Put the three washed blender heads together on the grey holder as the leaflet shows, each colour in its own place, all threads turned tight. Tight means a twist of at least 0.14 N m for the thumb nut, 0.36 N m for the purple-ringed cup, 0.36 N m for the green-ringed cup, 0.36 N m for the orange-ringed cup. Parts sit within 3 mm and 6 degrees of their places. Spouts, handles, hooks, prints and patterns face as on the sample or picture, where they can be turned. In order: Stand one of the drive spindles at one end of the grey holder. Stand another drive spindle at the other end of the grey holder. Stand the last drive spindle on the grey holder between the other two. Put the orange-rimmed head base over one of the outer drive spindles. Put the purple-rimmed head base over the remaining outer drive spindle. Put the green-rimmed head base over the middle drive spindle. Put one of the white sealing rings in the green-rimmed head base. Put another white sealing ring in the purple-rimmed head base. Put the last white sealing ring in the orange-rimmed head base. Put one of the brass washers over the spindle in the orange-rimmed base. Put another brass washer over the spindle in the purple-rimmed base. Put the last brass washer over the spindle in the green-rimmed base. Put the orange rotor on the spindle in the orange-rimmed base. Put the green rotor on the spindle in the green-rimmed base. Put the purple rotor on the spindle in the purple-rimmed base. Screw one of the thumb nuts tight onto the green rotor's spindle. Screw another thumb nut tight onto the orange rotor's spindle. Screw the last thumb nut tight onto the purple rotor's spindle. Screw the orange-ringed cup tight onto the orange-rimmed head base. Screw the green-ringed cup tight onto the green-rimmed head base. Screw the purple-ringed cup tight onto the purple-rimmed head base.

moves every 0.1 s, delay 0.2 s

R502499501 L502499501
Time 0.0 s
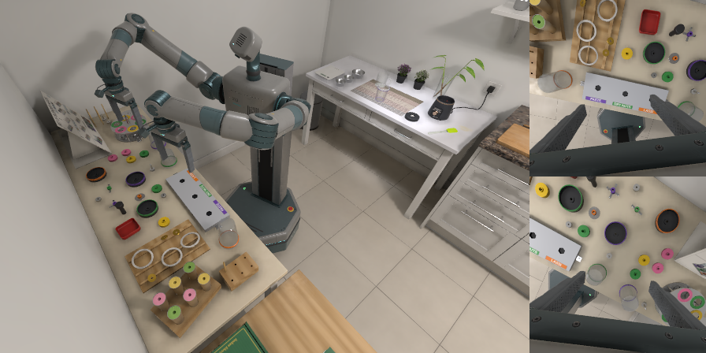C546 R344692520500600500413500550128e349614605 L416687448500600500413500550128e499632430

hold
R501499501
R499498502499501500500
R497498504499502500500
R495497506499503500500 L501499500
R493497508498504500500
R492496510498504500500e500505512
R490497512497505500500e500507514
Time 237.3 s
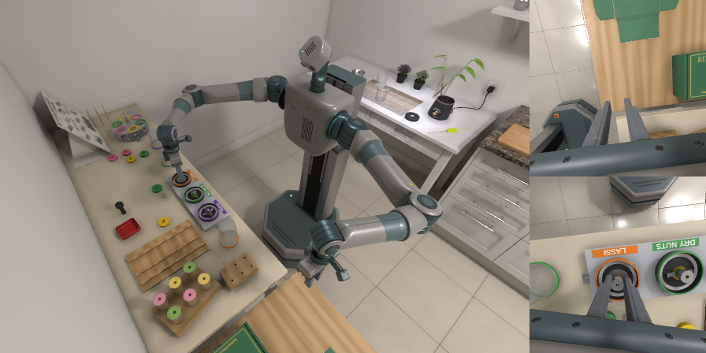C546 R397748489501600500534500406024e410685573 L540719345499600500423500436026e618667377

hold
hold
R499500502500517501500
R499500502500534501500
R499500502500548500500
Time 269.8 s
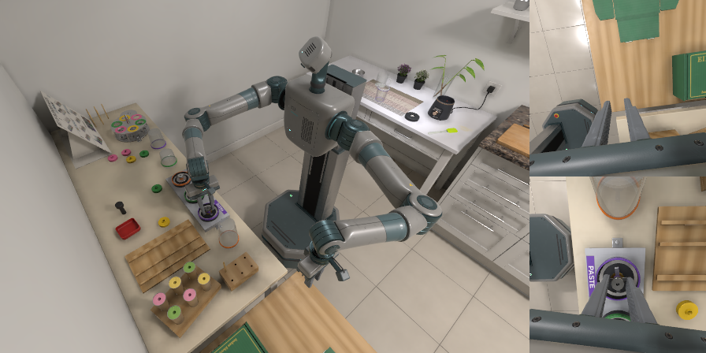C546 R438748438500600500414500450031e423686522 L540719345499600500423500436026e618668377

R500499501500465500500
R500499501499445500500
R500499501499432500500
R500499502499427500500
R500499501500425500500
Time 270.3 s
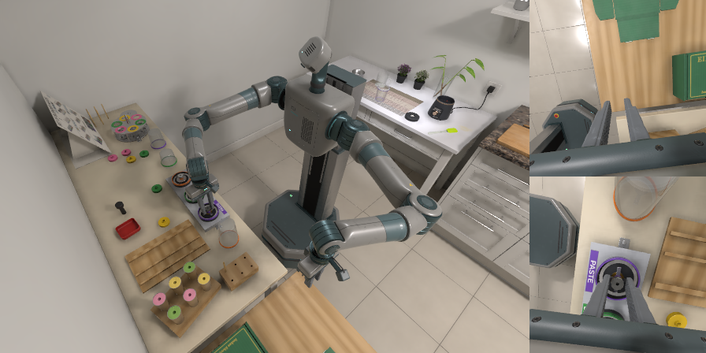C546 R438748438500600500439500421031e423685522 L540719345499600500423500436026e618668377

R500499501500425500500
R501499501500425500500
R501499502500424500500
R501499502500424500500
R500499502499424500500
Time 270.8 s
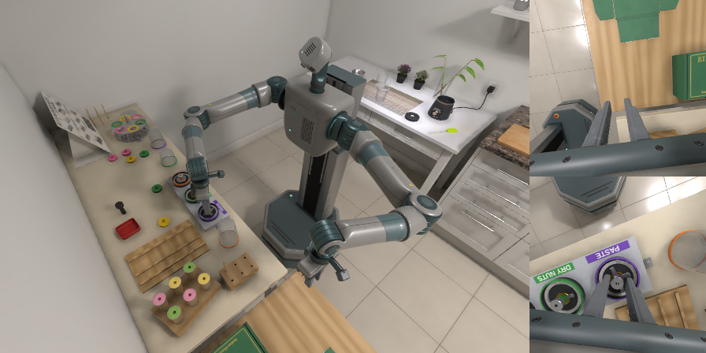C546 R438748438500600500536500407031e423683522 L540719345499600500423500436026e618668377

R500499501499425500500
R500499501499425500500
R500499501500425500500
R500499502500426500500
R500499502500443500500
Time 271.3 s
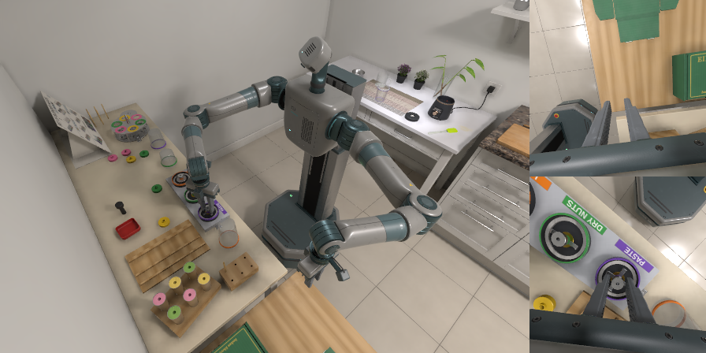C546 R438748438500600500599500485031e423682522 L540719345499600500423500436026e618668377

R500499502500465500485
hold
hold
hold
R500499501500501500500
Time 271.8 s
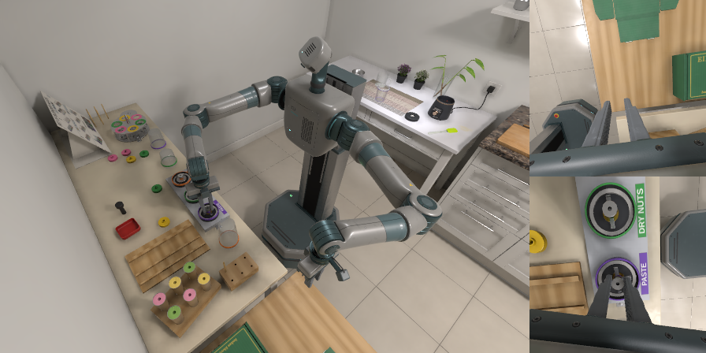C546 R438748438500600500590500544023e423681522 L540719345499600500423500436026e618668377

R500499501500516500500
R500499501500535500504
R500499501500550500500
R500499501500558500500
R500499501500561500500
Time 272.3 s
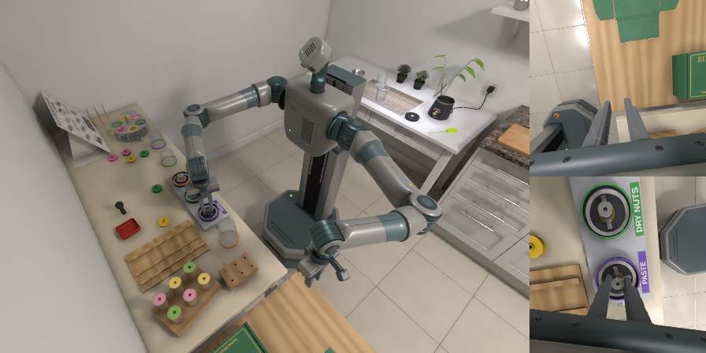C546 R438748438500600500597500525023e423682522 L540719345499600500423500436026e618668377

R500499501499562500500
R500499501499563501500
R500499501500561501500
R500499501500547500500
R500499501500528500500
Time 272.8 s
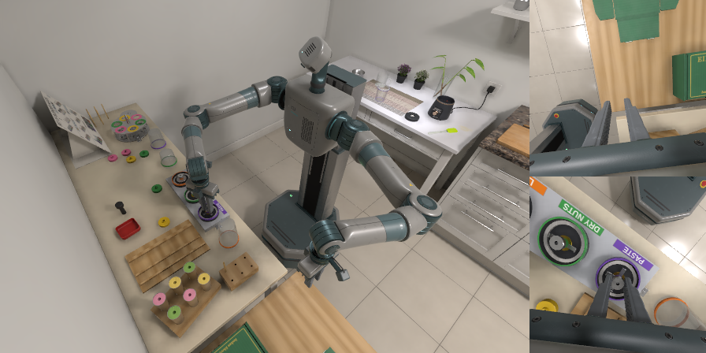C546 R438748438500600500583500444023e423683522 L540719345499600500423500436026e618668377

hold
hold
hold
hold
R500499501499518500500
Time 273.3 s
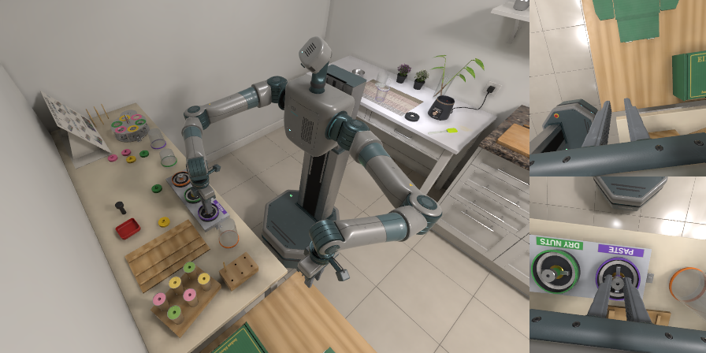C546 R438748438500600501560500420023e423683522 L540719345499600500423500436026e618668377

R500499501499535500500
R500499501499548500500
R500499501500553500500
R500499501500555500500
R501499501500557500500
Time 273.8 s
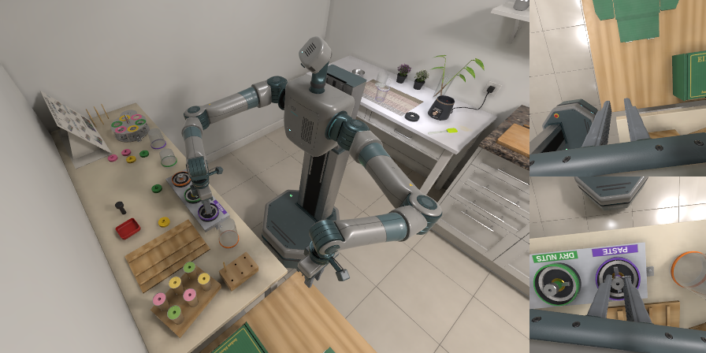C546 R438748438500600500522500402023e423684522 L540719345499600500423500436026e618668377

R501499501500557500500
R501499501500554501500
R500499501500539501500
R500499501500523500500
hold
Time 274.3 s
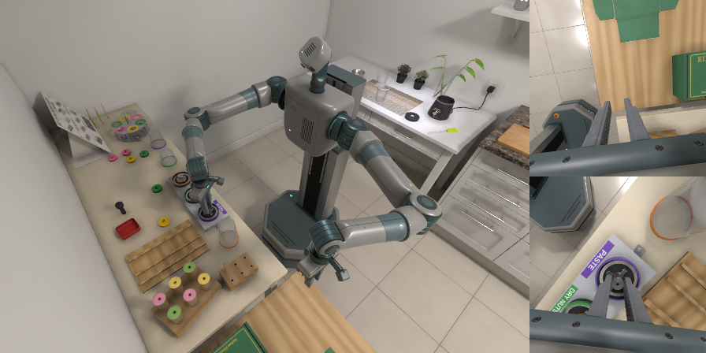C546 R438748438500600500456500410024e423686522 L540719345499600500423500436026e618668377

hold
hold
hold
R500499501500501500512
hold
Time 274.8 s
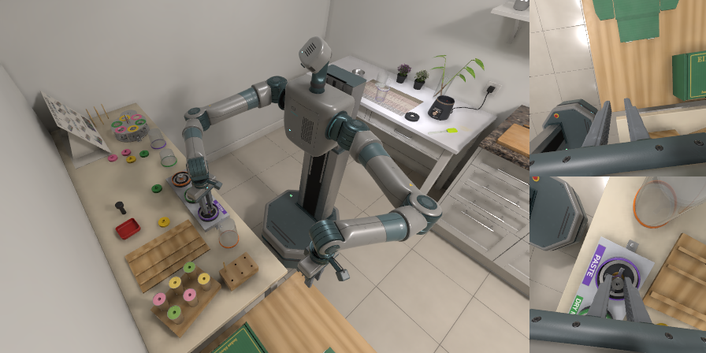C546 R438748438500600500445501417024e423686522 L540719345499600500423500436026e618668377

R500498501
R501490501499499501500
R502480500499495501540
R506466494500484500540
R511455488500470500539
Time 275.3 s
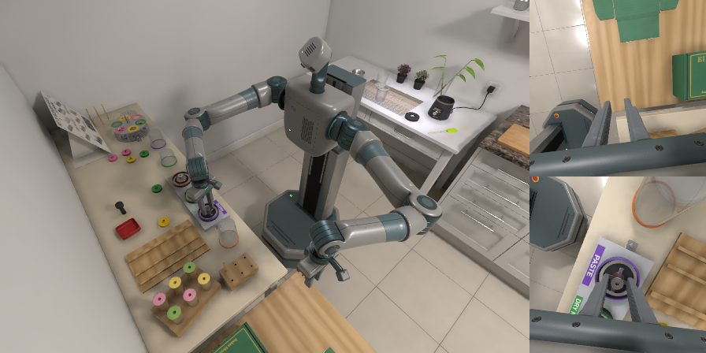C546 R438747438500600500445500417050e423684522 L540719345499600500423500436026e618668377

R516449480500456500500
R520447475500446500500
R522454473500440500500
R523463472500438500500
R523476472500437500500
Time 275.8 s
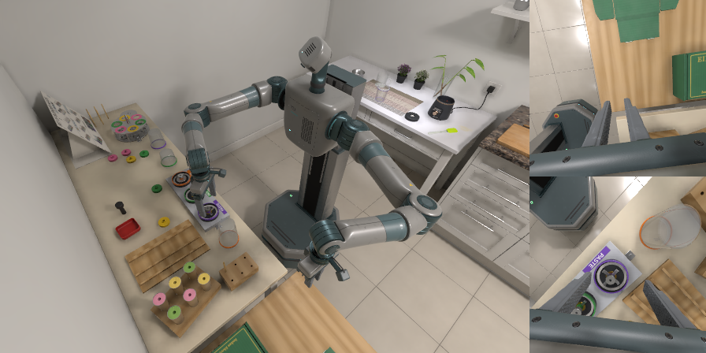C546 R444728430500600500500500400104e428673513 L540719345499600500423500436026e618668377

R522487472499436500500
R523495472499436500500
R523499472499436500500
R523501472499436500500
R522502472500437500500
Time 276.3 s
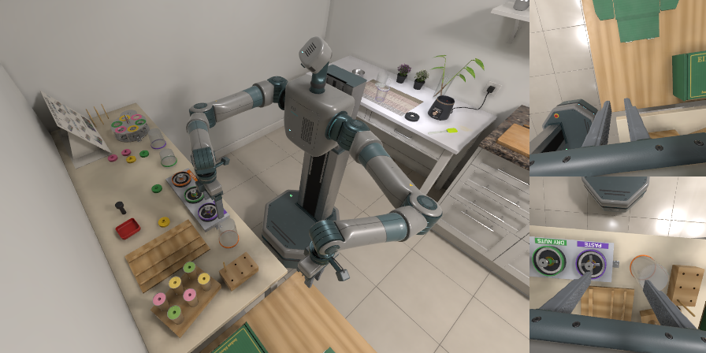C546 R452722419500600500571500430104e438668501 L540719345499600500423500436026e618668377

R521502474500441500500
R519501477499448500500
R515501483499459500500
R510500488499470500500
R506500494499482500500
